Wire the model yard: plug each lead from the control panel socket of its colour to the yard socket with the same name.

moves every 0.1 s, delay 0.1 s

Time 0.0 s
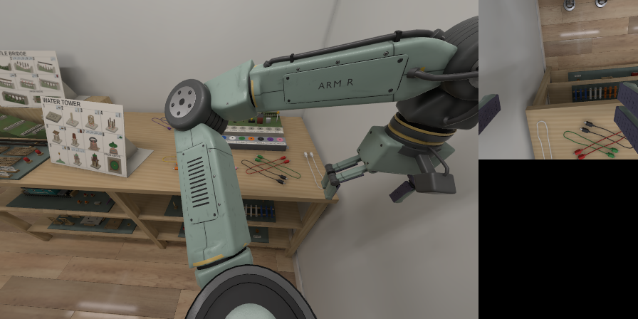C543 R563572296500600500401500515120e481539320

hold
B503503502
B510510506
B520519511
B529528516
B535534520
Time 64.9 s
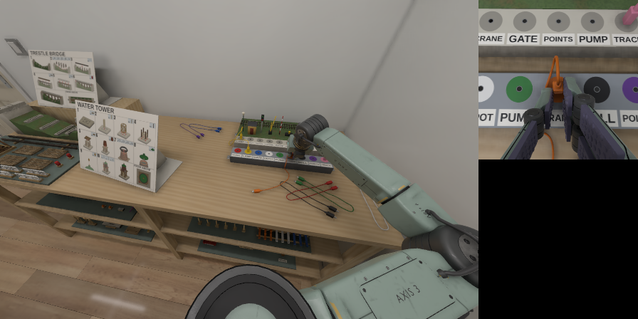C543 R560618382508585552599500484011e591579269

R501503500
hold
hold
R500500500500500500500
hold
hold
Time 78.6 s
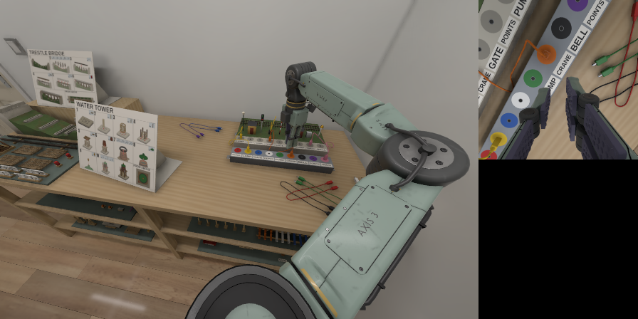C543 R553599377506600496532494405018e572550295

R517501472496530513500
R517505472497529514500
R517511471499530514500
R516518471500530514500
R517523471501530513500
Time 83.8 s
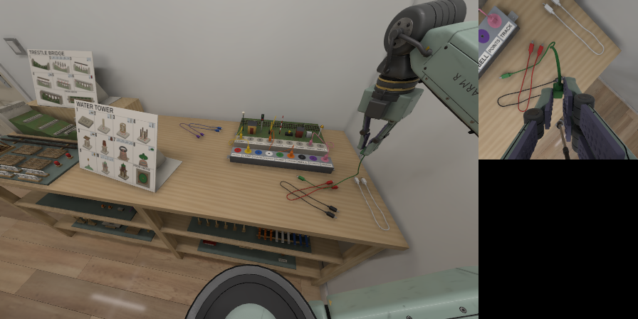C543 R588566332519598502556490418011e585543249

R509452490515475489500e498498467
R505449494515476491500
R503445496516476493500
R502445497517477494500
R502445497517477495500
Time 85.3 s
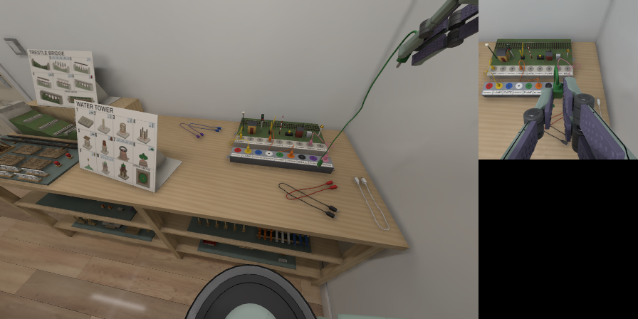C543 R573513329512570570599500483011e585542235

R463501506e501498521
R464501505e500497523
R464500505e498495523
R465499505e496494523
R463500505e495493526
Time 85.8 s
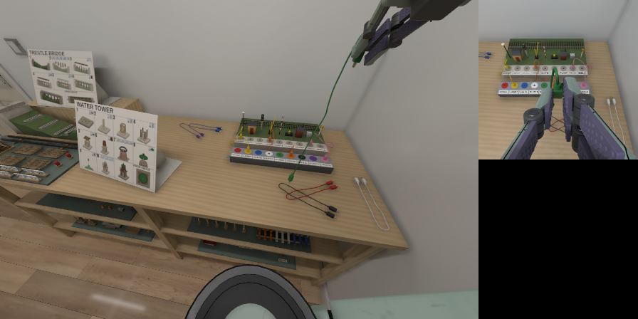C543 R554513331512570570599500483011e584540245

R464500505e494493527
R465500505e493491523
R464500505e490488518
R463500505500499500500e489488520
R463500505e488488520
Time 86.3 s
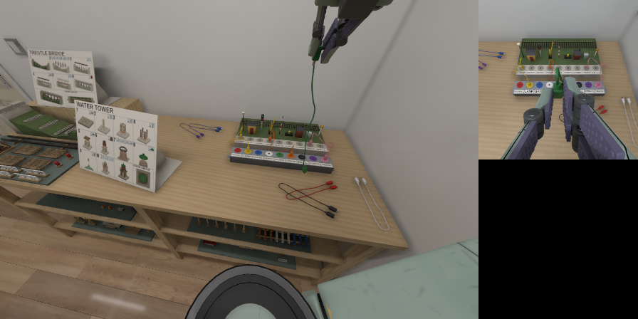C543 R535513334512570570599500483011e580535257

R464500505e487485516
R464500505e485483512
R464501505e484483511
R464506505e486487512
R464514505e488492519
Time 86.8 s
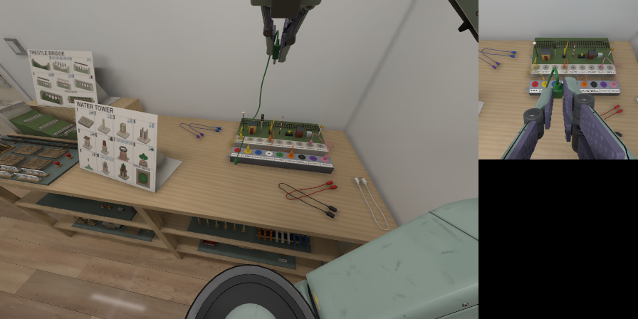C543 R516513336512570570599500484011e573527265

R466527505e493500519
R470538505e498504514
R481545503e504509508
R490547501e509514505
R497547500e512517502
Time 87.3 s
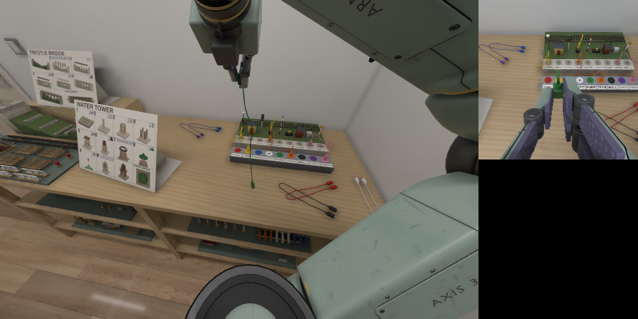C543 R500528339512570571599500484011e570527272

R499547500e512517501
R500547499e512517501
R501547500e511517501
R504547503e511519501
R509545508
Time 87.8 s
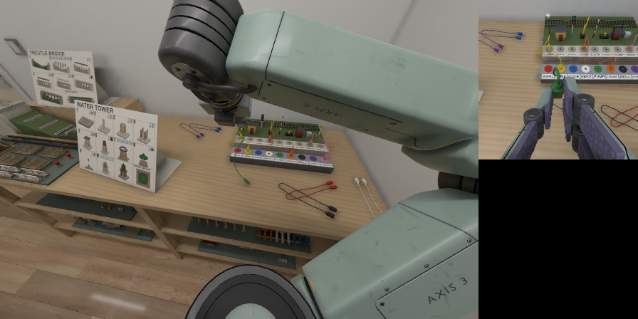C543 R499553339511570571599500484011e576535273

R520538518
R528532526
R521519519
R509507508
hold
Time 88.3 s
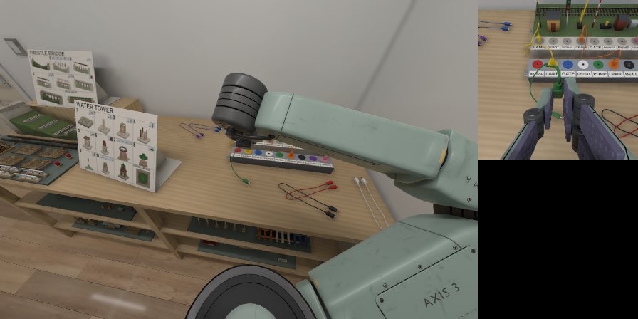C543 R508572347511571570599501484011e583548271

hold
hold
hold
R518511517
R536522534
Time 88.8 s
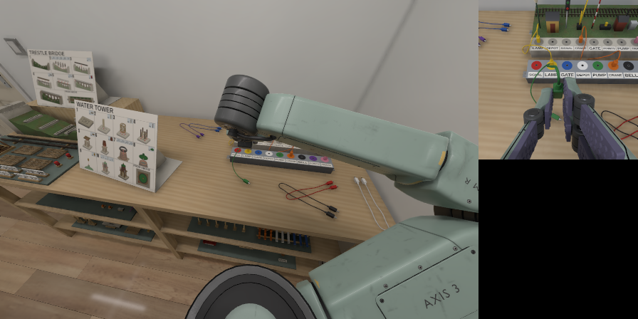C543 R509572347511570570599500484011e584548271

R547530543
R546529543
R545529542
R545528541
R544529539
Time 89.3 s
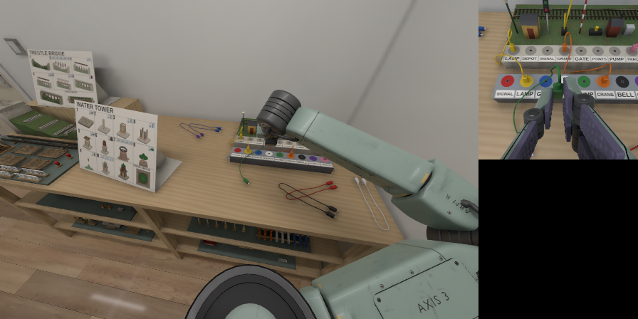C543 R530585368511571570599500484011e589563267

R542529537
R531529528
R519528517
R509527508
R503524503
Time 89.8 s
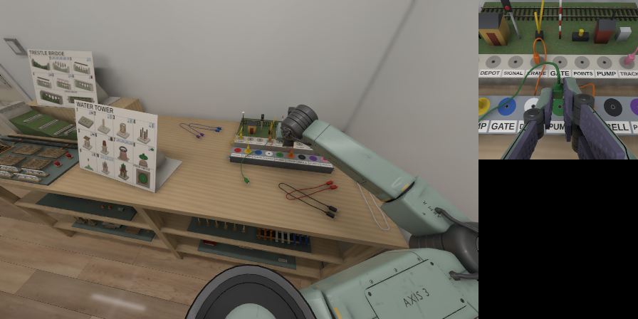C543 R547600384511570570599500484011e591575268

R500516501
R500508500
R500503499
hold
hold
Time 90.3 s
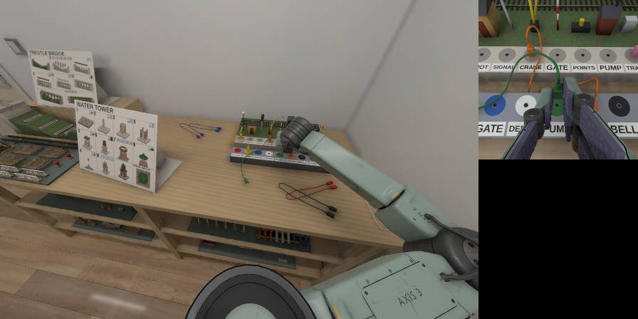C543 R548607384511570570599500484011e591579267

hold
R499508500
R498515499
R498519499
R499517500
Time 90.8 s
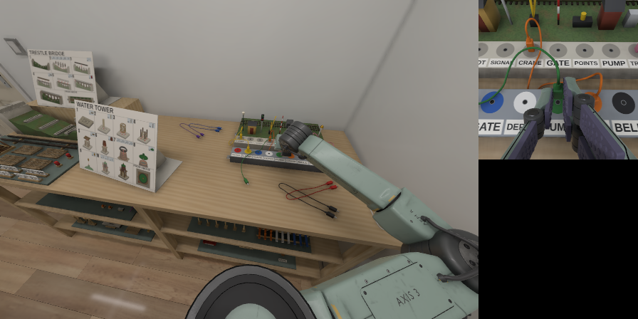C543 R547611384511570570599500484011e591581267

R500514500
R500511500499500500500
R500509500496500501500
R500509500493500501500
R500511500489500502500
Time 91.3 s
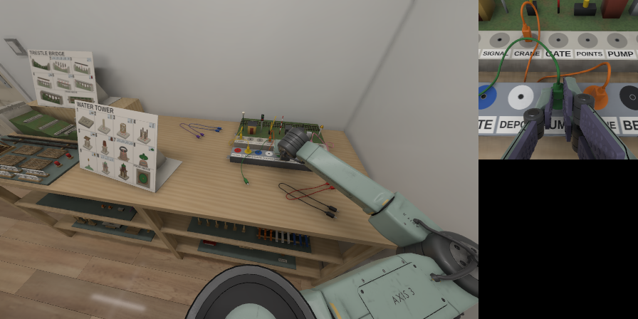C543 R547617384511572569599500484011e591584268

R500514499487500502500
R500516500485500502500
R500514501486500502500
R500514501490500502500
R500513500
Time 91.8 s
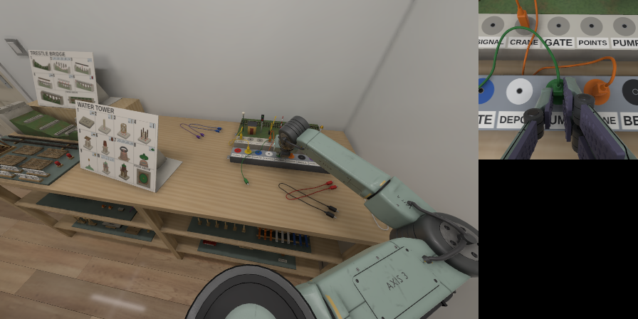C543 R548618385509583555599500484011e589579275

R500508500
R500504500
R500503500
hold
hold
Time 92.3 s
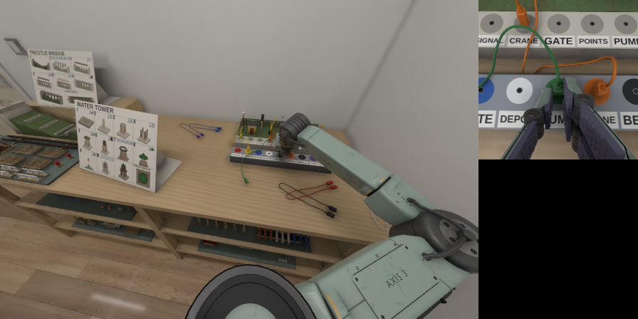C543 R547618384508584553599500484011e589578275

R500500500500500500500
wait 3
R500500500500500500510
R500500500500500500507
hold
hold
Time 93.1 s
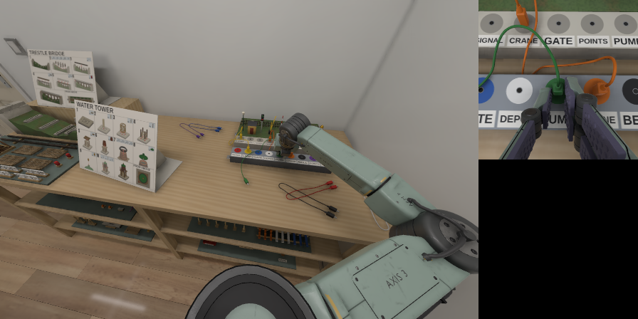C543 R547618384508584553599500484018e589578275

R500499499
R499495497499500500500
R499487494498500500500
R498473490
R495465487498499500500
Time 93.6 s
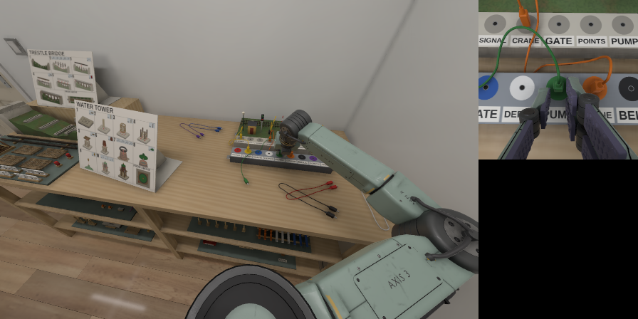C543 R547614382508585552599500484018e589576274

R489465487494497500500
R480474487488493499500
R469484484482489498500
R461493481478487498500
R456500479475485496500
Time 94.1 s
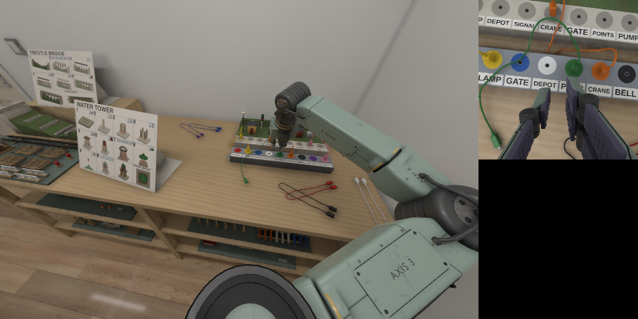C543 R537601374505593535600496497018e586565279

R455508479475485494500
R454517479476486493500
R455525479477487492500e465487541
R459527481479488492500e463488538
R466523484483490492500
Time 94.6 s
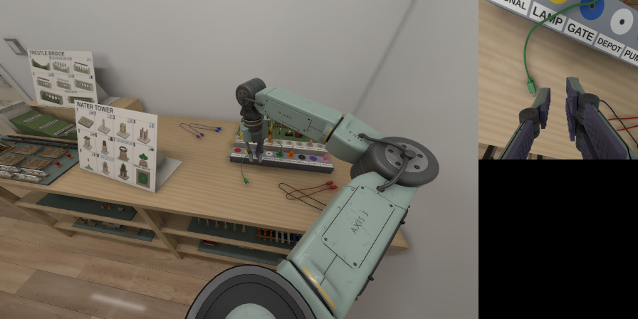C543 R514608363513599496596489525018e571557299

R479515490489494495500
R490507495495497498500
R497502499
hold
R500500500500500500500
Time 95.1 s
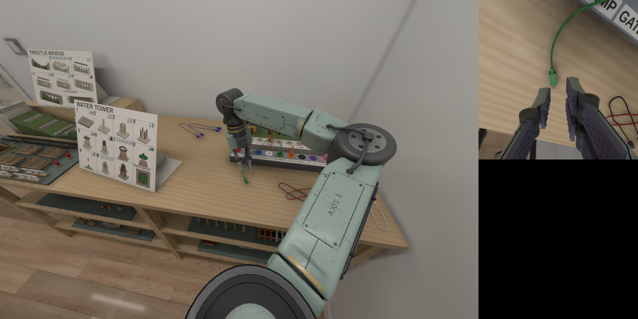C543 R506613360520597483593487534018e561555309

hold
R500501500499500499500
R499503500497500498500
R499508500493500495500e485498512
R498516500487499489500e469494521
R498521500483499485500e457495528
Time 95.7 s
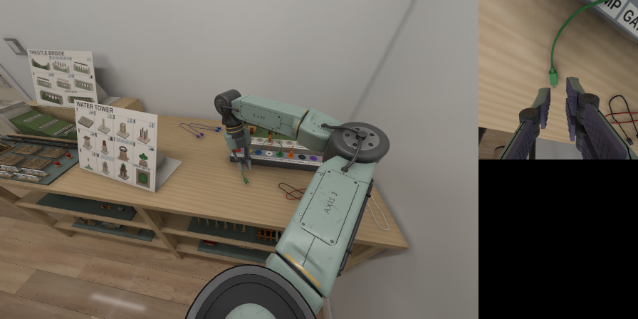C543 R506615360523595478593485535018e558555312

R497523500483500485500e455498527
R498522500487501488500e461499521
R500519501493500493500e474498512
R501514500498500497500
R501509497
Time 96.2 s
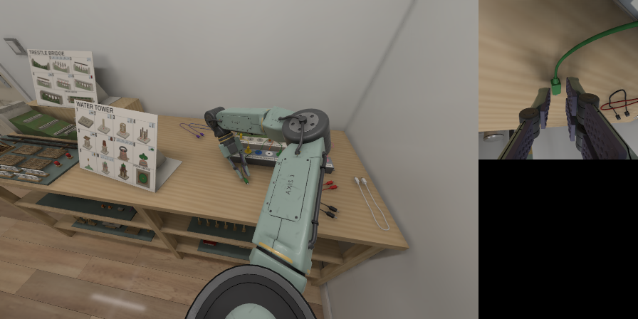C543 R505626360543579456588474540018e538554323

R502506494
R503503494
R502502495500500500482
R501501497
hold
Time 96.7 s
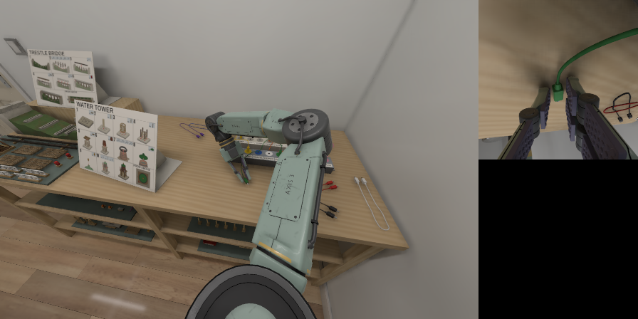C543 R506629357543579456588474540018e539554322

hold
hold
hold
hold
hold
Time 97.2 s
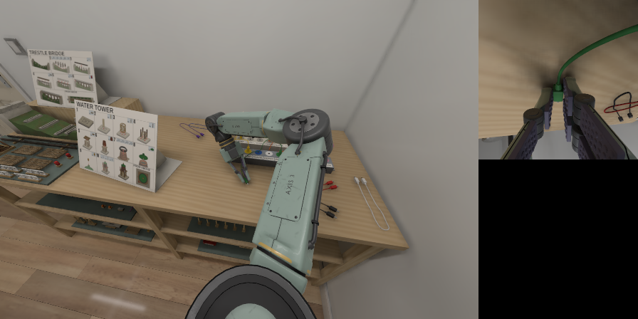C543 R506629357543579456588474540011e540554322

hold
hold
R500494500
R501485500
R503467502501500501500
